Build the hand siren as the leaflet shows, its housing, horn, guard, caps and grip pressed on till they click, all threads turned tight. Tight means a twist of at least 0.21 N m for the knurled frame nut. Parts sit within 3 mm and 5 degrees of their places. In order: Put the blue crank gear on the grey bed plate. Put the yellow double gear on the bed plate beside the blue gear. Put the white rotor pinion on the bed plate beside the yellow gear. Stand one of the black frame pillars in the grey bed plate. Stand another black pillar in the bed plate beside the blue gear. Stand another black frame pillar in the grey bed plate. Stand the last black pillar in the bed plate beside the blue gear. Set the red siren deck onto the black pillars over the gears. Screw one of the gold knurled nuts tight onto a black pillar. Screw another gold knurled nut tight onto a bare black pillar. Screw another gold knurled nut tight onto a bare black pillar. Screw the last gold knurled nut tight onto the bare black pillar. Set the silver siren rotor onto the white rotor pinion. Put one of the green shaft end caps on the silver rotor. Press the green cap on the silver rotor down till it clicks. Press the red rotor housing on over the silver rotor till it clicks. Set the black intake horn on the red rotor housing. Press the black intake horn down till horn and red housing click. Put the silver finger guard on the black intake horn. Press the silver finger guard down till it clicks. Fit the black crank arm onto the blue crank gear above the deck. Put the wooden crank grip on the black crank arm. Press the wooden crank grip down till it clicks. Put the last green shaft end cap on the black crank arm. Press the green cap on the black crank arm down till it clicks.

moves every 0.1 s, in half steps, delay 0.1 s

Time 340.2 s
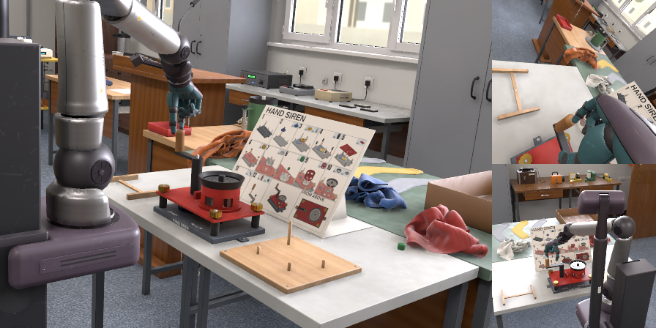C513 R460566629500600502520498598031t515515624i515579625m506544574r490540565l478539559e423483525

hold
Ri500499500
hold
hold
R499510496i501499501
R499500496
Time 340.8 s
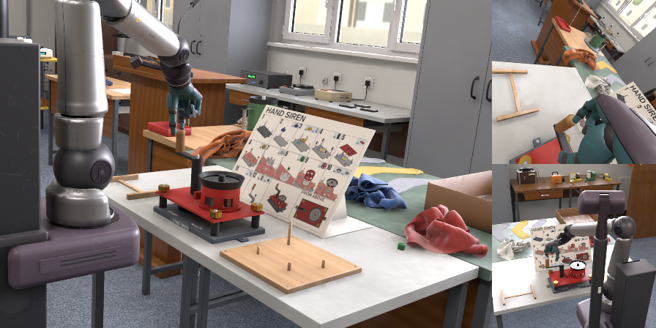C513 R460566629501600503520497598031t515515624i514579625m506544574r490540566l478539559e422483525

R499494496
R501490496
R513482492i501498500
R531476488i500499500
R556482481i500501500
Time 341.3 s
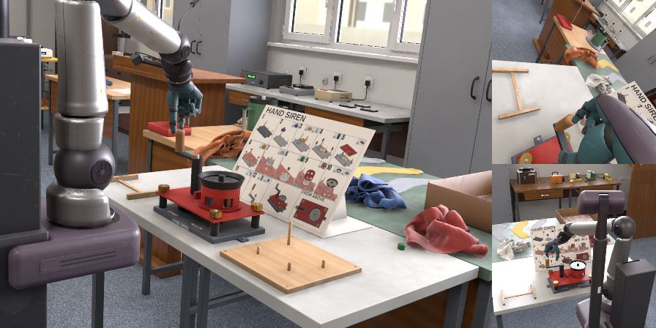C513 R461564628500600500520500598031t515515624i516578626m506544574r490540566l478539559e422484525

R579492474
R601502469500502500500i500501500
R615504465
R622504462500506500500
R624504460500510500500
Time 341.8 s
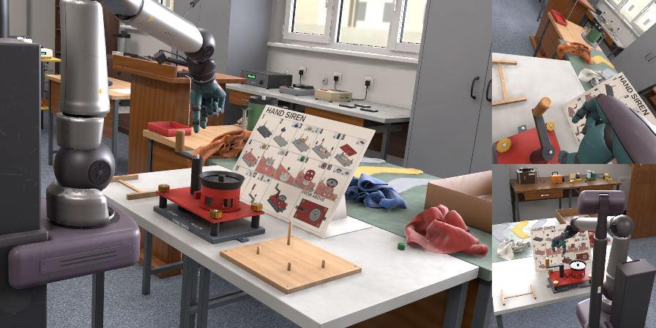C513 R480563623500600500521500598031t515515624i515578626m506544574r490540566l478539559e426483530

R624504458500514500500
R624504458500514500500
R624504460500514498500
R624506460500512500500
R624508460500512498500
